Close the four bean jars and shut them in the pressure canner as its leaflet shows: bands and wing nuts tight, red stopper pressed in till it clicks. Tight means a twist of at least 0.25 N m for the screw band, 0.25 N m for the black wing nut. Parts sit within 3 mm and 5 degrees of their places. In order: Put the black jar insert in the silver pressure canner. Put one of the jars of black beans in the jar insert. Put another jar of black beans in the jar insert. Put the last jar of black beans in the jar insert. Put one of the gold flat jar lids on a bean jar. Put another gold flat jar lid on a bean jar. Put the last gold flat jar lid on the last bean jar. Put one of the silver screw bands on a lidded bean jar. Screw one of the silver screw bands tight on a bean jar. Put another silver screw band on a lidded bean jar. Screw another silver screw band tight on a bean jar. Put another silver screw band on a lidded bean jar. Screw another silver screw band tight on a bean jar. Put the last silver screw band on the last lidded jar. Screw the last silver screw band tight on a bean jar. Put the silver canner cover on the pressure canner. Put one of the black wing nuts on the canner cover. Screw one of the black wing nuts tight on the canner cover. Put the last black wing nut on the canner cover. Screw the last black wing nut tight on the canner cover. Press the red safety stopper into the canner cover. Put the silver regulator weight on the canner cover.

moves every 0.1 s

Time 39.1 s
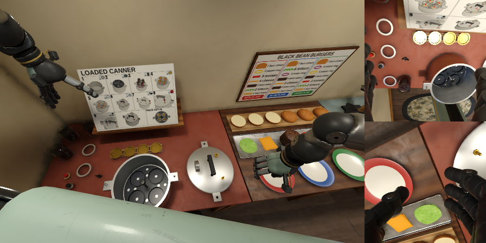C554 R585640294500600501402499521046t500470645i523532647m500532647r477533647e640537256 L399585346510599507598489514126t500576645i523426647m500426647r477426647e377493269

L486504492502486493500
L488506492501486492500
L490509491500486492500
L493511492500486491500
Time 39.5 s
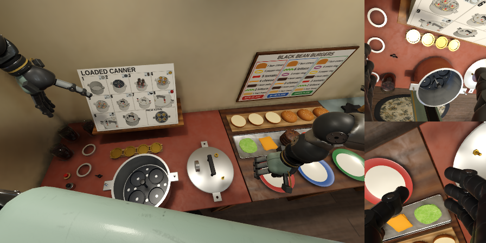C554 R585640294500600501402499521046t500470645i523532647m500532647r477533647e641537257 L395588344519597511592478532126t500576645i523426647m500426647r477426647e369501261

L497513493500486490500
L501514494499486490500
L506516495498487489500e486529492
L511517496498488488500e486534494
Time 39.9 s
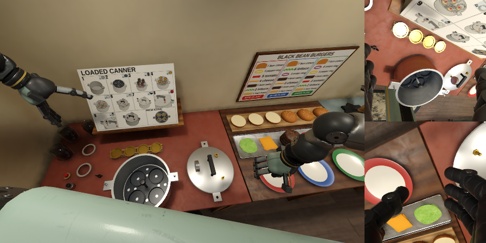C554 R585640294500600501402499521046t500470645i523532647m500532647r477533647e641537257 L396595342534593516576463553126t500576645i523426647m500426647r477426647e362513256

L517517498497489488500e488536499
L522517501496491488500e490536504
L527517502496492488500e493536508
L532515504495493488500e494536511
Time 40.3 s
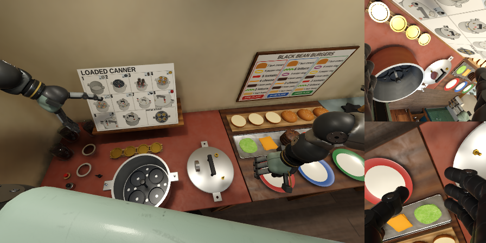C554 R585640294500600501402500521046t500470645i523532647m500532647r477533647e641537257 L406603343549586516560454565126t500576645i523426647m500426647r477426647e358529256

L537513505494494488500e497535516
L540511506494496489500e499534520
L543509506494497491500e503530523
L545506506494499492500e505527526
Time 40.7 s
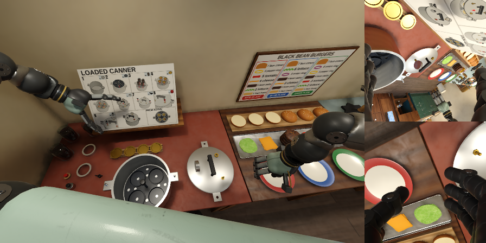C554 R585640294500600501402500521046t500470645i523532647m500532647r477533647e641537257 L422607345560579512550452572126t500576645i523426647m500426647r477426647e358543264

L545504505494500494500e507523528
L545501504494502496500e510517531
L544499502495503497500e511512532
L541498501495503499500e513508531
